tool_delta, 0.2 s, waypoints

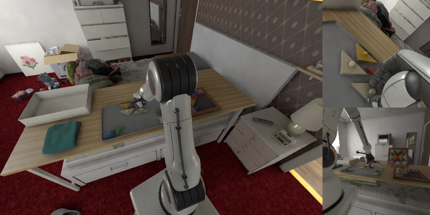R -162 690 658, -2 100 3, -50 -4 86, 15, tips 22 49 176, 34 85 178, 9 85 177, -14 57 93, -30 55 84. Base. Camera 728, 0 72 69, 100 0 0

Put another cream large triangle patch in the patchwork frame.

R500500500500500501501t500499501i500501501m500500500r500499500l501500500 B500500500
